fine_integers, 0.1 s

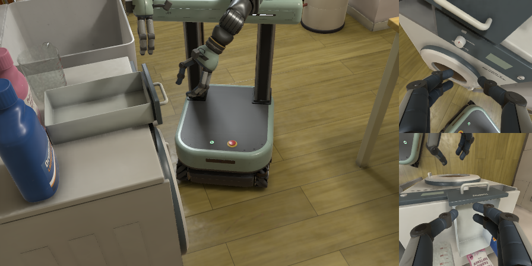R 583 -173 1001, 33 1 -94, 84 44 30, 26, tips 0 -22 145, 12 21 146, -12 21 146. L 546 -71 841, 35 -57 -75, -65 -72 25, 44, tips 0 31 145, 12 -30 147, -12 -30 146. Camera 1557 167 1596, -72 -15 -68, -15 99 -5
58300,-17334,100071,15020,24203,2676,2598,0,-2206,14517,1151,2096,14619,-1152,2108,14630,54578,-7138,84054,24421,-8135,7475,4415,0,3109,14537,1151,-2999,14694,-1152,-3032,14638

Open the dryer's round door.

57740,-15622,99707,14871,24130,3045,2575,0,-2154,14523,1152,2079,14622,-1151,2120,14625,52505,-7707,79320,22892,-10445,7693,4438,0,3169,14546,1151,-2990,14700,-1151,-2983,14604
